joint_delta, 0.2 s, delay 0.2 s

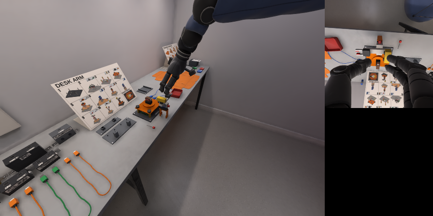R joints 132 33 -109 118 -57 24 30, 675 -2 999, 16 31 -94, -89 46 0, 39, tips 0 -32 177, 15 31 178, -15 30 179. Torso joints 455. Base. Head 3 38. Camera 141 0 1283, 78 4 -62, 5 -100 0

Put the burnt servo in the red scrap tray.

R501345479359433586476499t500500500i500500500m500500500 B500500500
